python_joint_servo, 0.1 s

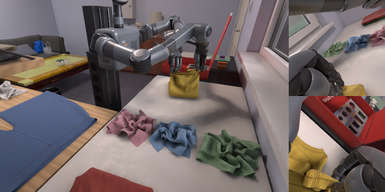R joints 74 28 -47 90 83 -91 -27, 567 47 903, 11 -26 -96, -9 96 -27, 0, tips 16 44 121, 24 57 124, 6 57 124, -13 53 121. L joints 90 77 -81 128 -103 32 -140, 434 -15 898, 9 -27 -96, -67 69 -26, 0, tips 16 -46 121, 24 -57 125, 6 -58 123, -13 -53 121. Torso joints 493. Base. Camera 726 -876 1199, -43 77 -47, 87 49 0
right.servo_j([1.295, 0.494, -0.826, 1.562, 1.446, -1.584, -0.474])
right.gripper.move(0.000)
right.move_thumb(0.016, 0.044, 0.121)
right.move_index(0.024, 0.057, 0.124)
right.move_middle(0.006, 0.057, 0.124)
right.move_ring(-0.013, 0.053, 0.121)
left.servo_j([1.573, 1.343, -1.422, 2.240, -1.800, 0.557, -2.448])
left.gripper.move(0.000)
left.move_thumb(0.016, -0.046, 0.121)
left.move_index(0.024, -0.057, 0.125)
left.move_middle(0.006, -0.058, 0.123)
left.move_ring(-0.013, -0.053, 0.121)
torso.move(0.493)
base.move(0.000, 0.000, 0.000)

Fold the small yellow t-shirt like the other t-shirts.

right.servo_j([1.302, 0.454, -0.869, 1.567, 1.403, -1.569, -0.436])
right.move_thumb(0.022, 0.071, 0.106)
right.move_index(0.022, 0.039, 0.116)
right.move_middle(0.006, 0.048, 0.120)
left.servo_j([1.515, 1.426, -1.436, 2.292, -1.829, 0.476, -2.468])
left.move_thumb(0.021, -0.073, 0.105)
left.move_index(0.022, -0.037, 0.115)
left.move_middle(0.006, -0.049, 0.119)
